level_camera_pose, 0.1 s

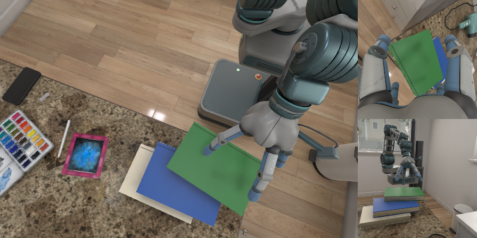R 162 427 30, -18 86 -48, -98 -13 15, 160, tips 0 -93 158, 93 0 158, 0 93 158, -93 0 158. Camera 588, 0 96 28, 100 0 0
R540607257482586452402487515160t500500500i500500500m500500500r500500500

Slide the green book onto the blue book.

R542608253469588464406475522160
